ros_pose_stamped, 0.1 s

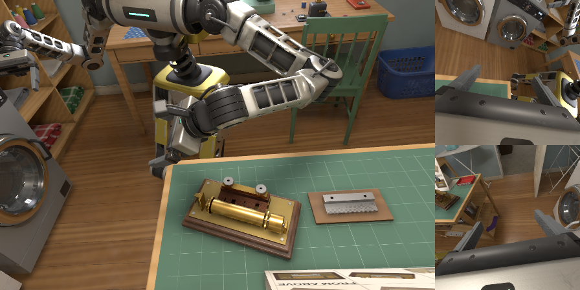R 398 -302 1027, 63 59 -50, 69 -73 0, 110. L 371 233 1009, 8 -80 -59, -90 -31 30, 110. Base. Camera 676 597 1413, -59 -41 -70, -49 87 -10
right_pose: {position: {x: 0.3980, y: -0.3019, z: 1.0265}, orientation: {x: -0.805, y: -0.321, z: -0.464, w: 0.183}}
right_gripper: {position: 0.1100}
left_pose: {position: {x: 0.3706, y: 0.2332, z: 1.0091}, orientation: {x: 0.762, y: -0.465, z: 0.272, w: 0.360}}
left_gripper: {position: 0.1100}
base: {forward: 0.0000, left: 0.0000, turn_left: 0.000}

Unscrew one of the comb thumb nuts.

right_pose: {position: {x: 0.3978, y: -0.3021, z: 1.0266}, orientation: {x: -0.805, y: -0.321, z: -0.465, w: 0.183}}
left_pose: {position: {x: 0.3697, y: 0.2339, z: 1.0090}, orientation: {x: 0.762, y: -0.465, z: 0.272, w: 0.360}}
base: {forward: 0.0000, left: 0.0000, turn_left: 0.118}
